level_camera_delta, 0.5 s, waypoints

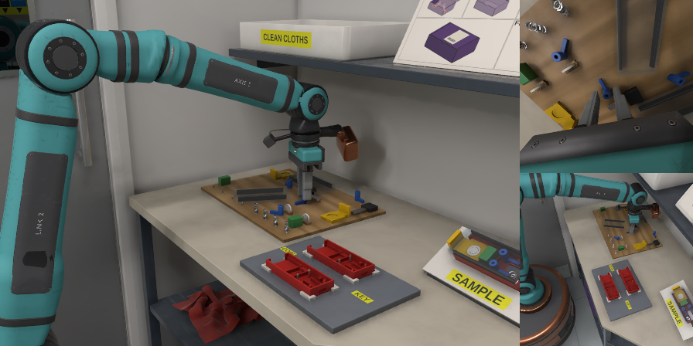R 101 446 1214, 0 100 0, -26 0 97, 25. Camera 482, -1 31 95, 100 2 0

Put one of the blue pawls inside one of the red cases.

R500499500500500499483
